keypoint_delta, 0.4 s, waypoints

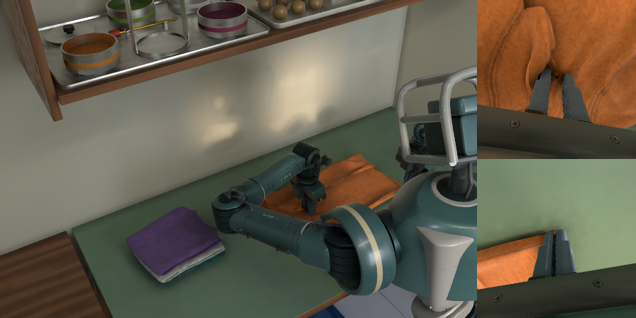R 479 1053 1259, -9 99 -5, 50 1 -86, 2. L 167 1056 1172, 9 99 6, 49 1 -87, 16. Base. Camera 1075, -2 59 80, 100 4 0

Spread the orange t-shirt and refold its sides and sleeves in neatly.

R499500499502499498498500506 L497499505497501506506501491 B500500500
